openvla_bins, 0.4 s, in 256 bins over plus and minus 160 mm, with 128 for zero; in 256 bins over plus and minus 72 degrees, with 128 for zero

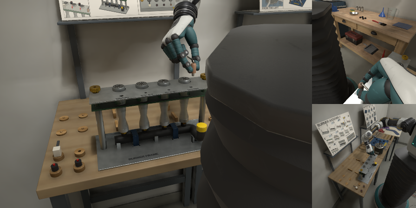R 89 -94 561, 37 93 -1, -77 29 -57, 2, tips 15 34 124, 16 57 126, 7 45 63, -10 43 56, -22 42 50. Base. Camera 393, -2 -90 -44

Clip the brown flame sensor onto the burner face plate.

126 146 138 128 127 127 1 128 128 128 128 128 128 128 128 128 128 128 128 128 128 128 128 128 128
